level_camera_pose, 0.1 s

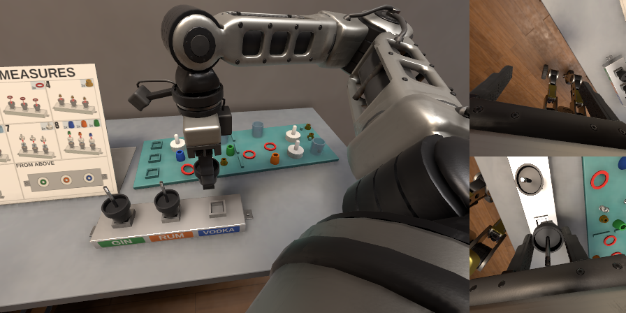R -51 260 273, -1 100 1, -17 -1 99, 47. L -473 106 10, 0 100 0, 68 0 74, 110. Base. Head -47 41. Camera 1284, 0 65 76, 100 0 0
R487565318499600501483499599047 L382526253500600500568500574110 B500500500 E500500

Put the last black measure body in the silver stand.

R491569315500600500484500599043
